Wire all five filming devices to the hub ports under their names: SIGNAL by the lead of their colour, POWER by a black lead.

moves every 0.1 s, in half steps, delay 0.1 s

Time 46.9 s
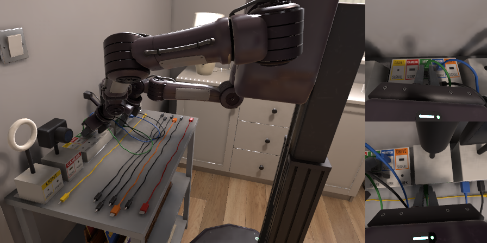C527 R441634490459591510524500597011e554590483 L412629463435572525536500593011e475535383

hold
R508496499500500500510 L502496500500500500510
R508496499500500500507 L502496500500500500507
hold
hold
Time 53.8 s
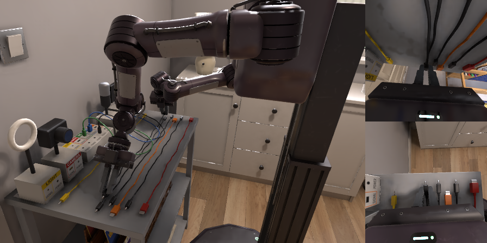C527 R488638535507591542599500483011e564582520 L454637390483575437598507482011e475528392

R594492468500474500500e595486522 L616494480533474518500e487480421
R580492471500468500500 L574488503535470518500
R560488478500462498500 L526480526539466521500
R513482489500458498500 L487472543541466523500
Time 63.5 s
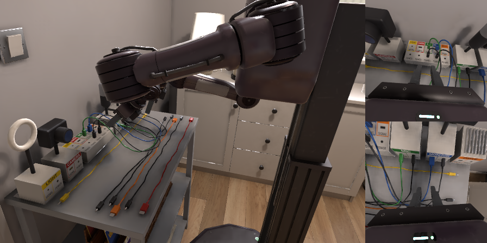C527 R471622506470595512507489599024e572592490 L442611453432572515520499598024e476540369

R537500514507488488500 L516500467500484496500
R533500514507488490500 L518500471500484496500
R535498514507488490500 L520496473502486498500e526550498
R537498512507488490500 L523494479504486498500e555590492
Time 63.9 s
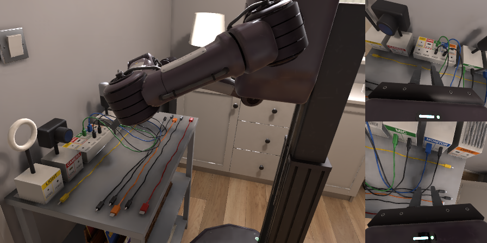C527 R479622510477596515496484599024e578591495 L446611447432573508509498600024e480550366

R537498512507488488500 L522496471502484498500e591622492
R537500512507486486500 L519502457502480496500e613620495
R537500514509484485500 L519504449502476496500e606594497
R537502514509482485500 L521504451500476496500e588562498
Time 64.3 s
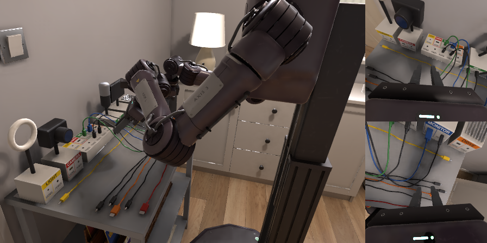C527 R487622513484597518484480597024e583590499 L450611439434575500495495600024e499574365

R537502512509482485500 L523504453500476496500e569540493
R545504517512474477500 L530508440504466494500e568532478
R555508522516466469500 L541514419507454492500e575526463
R559510524520460465500 L548522407507448490500e577520463
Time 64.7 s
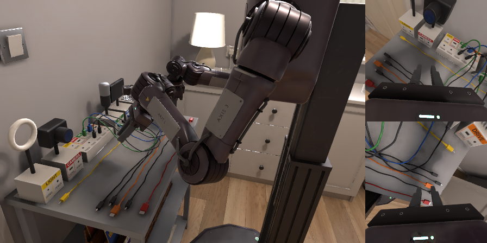C527 R497623517496597525463476590024e586588505 L456613426439578487471494595024e518586362

R555512522522458465500 L548526407507446488500e574516473
R549512521520458465500 L548530409505446488500e572512479
R545512521520460463500 L548532413505448488500e567508482
R543512521520460463500 L548534415507446488500e565504484
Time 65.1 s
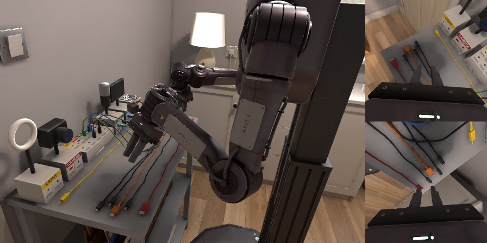C527 R508626522511590542430477568024e590582517 L467619406456584469434494575024e535589356

R543512521520460465500 L548536415507446488500e563500486
R541516519520460465500 L547540421505448490500e559498490
R535522516518460465500 L545542427505450490500
R525526514516468473500 L531542448505460492500
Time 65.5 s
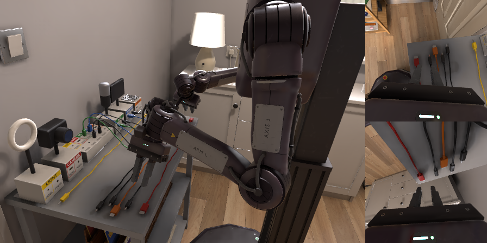C527 R517629527518578560408491539024e590576527 L478628388479589460409498542024e550590352

R515528509511478481500 L518540473504474494500
R508520503505488488500 L507528488502486496500
hold
R502500498
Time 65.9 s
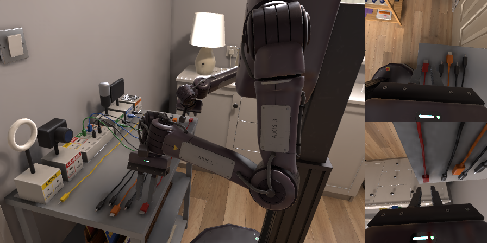C527 R520634529518571568403501525024e588573531 L481635383490591459403501525024e555589352

hold
hold
hold
hold
R500500496 L500500500
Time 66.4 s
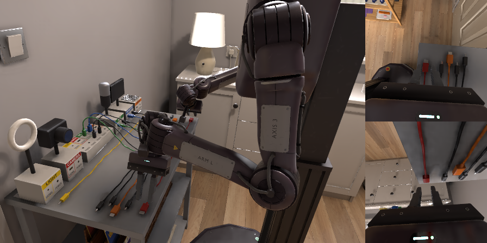C527 R520635529518571568403501525024e588573531 L481635383490591459403501525024e555589352

hold
hold
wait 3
R500510498 L502510498
R498520498 L504522498
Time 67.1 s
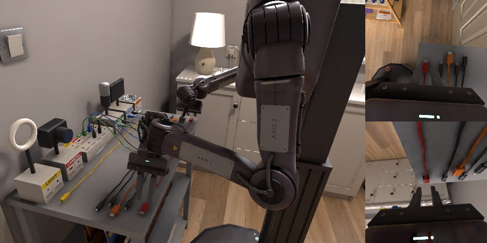C527 R520635529518571568403501525024e588573531 L481635383490591459403501525024e555589352

R498522498 L504526498
R498522498 L502524498
R500522500 L502520500
R502516500 L502516500e487494485
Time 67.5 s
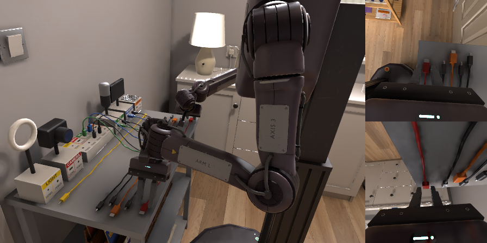C527 R519640528518571568403501525024e586574530 L481641383490591459403501525024e552588348

R502510498 L502510500e491496487
hold
hold
R502504498
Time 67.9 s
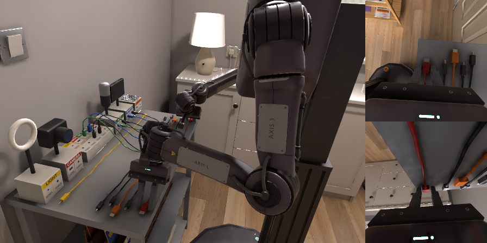C527 R519642529518570569403500525024e585574530 L481643383489591459403500525024e551588347

R502504498500500500476 L502504498500500500476
hold
hold
hold
hold
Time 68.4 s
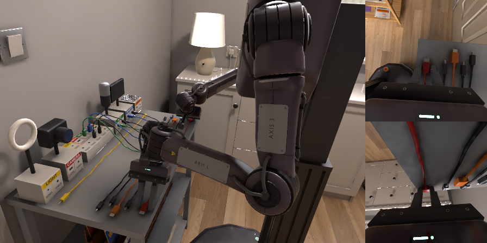C527 R519642528518570569403500525017e585574530 L481643383489591459403500525024e551588347

L500504498
hold
hold
R496482494496502504500 L500490498
R491462489493508510500 L498478500500502500500
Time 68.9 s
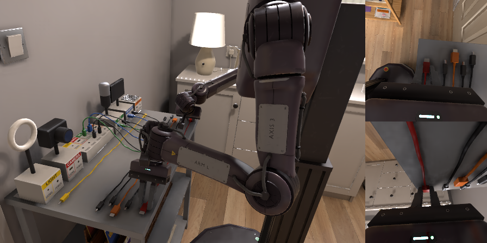C527 R519641528518571569403500525017e585574530 L481642383490591459403500525017e551588347

R477458484486518523500 L494470506500512500500
R465468478480528535500 L485468509500522500500
R457472477477534539500 L475472510500530500500
R453474477477534541500 L469480512500536500500
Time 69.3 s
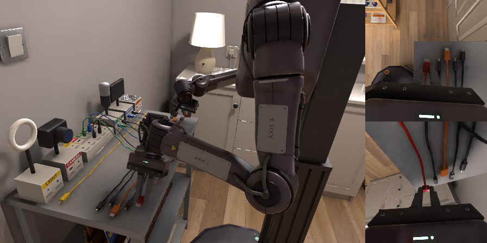C527 R513634524513582556411485542017e589576527 L478636384485591460407500537017e552588348

R452474475477532543500 L467482512500536500500
R452474475477534543500 L469482514500536500500
R452474473477534541500 L471484514500536500500
R448472469477534541500 L469484514500538500500
